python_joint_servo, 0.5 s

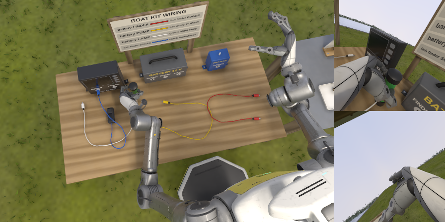R joints 41 25 -20 142 -13 -84 105, 591 -158 529, 79 60 -8, 58 -72 38, 104, tips 9 -10 133, 25 112 135, 7 113 135, -11 113 131. L joints 13 28 -16 102 -3 -51 105, 718 319 88, 66 -49 -57, -60 -80 0, 18, tips 15 -25 122, 20 -69 124, 7 -48 68, -11 -47 60. Torso joints 796. Base. Camera 249 306 1257, 25 -9 -97, -33 -94 0
right.servo_j([0.721, 0.436, -0.354, 2.483, -0.235, -1.469, 1.836])
right.gripper.move(0.104)
right.move_thumb(0.009, -0.010, 0.133)
right.move_index(0.025, 0.112, 0.135)
right.move_middle(0.007, 0.113, 0.135)
right.move_ring(-0.011, 0.113, 0.131)
left.servo_j([0.228, 0.480, -0.275, 1.779, -0.061, -0.884, 1.834])
left.gripper.move(0.018)
left.move_thumb(0.015, -0.025, 0.122)
left.move_index(0.020, -0.069, 0.124)
left.move_middle(0.007, -0.048, 0.068)
left.move_ring(-0.011, -0.047, 0.060)
torso.move(0.796)
base.move(0.000, 0.000, 0.000)

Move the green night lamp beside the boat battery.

left.servo_j([0.228, 0.481, -0.275, 1.780, -0.061, -0.886, 1.834])
left.gripper.move(0.020)
left.move_thumb(0.015, -0.022, 0.122)
left.move_index(0.020, -0.070, 0.124)
left.move_ring(-0.011, -0.046, 0.060)
